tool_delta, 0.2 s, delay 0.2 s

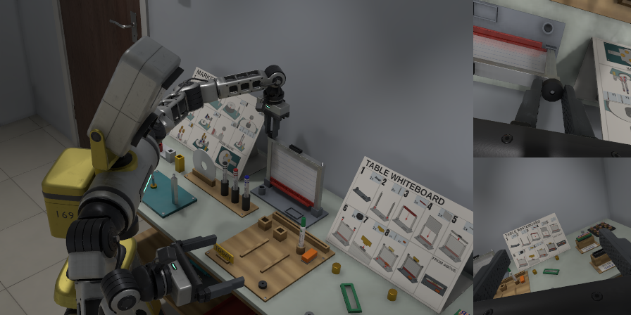R -8 830 890, 88 7 47, 46 10 -88, 110. L 142 1085 1808, 0 100 0, -68 0 73, 25. Base. Camera 1310, 1 55 83, 100 -2 0

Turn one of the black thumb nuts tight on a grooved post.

R500500500 L500500500499500502511 B500500500
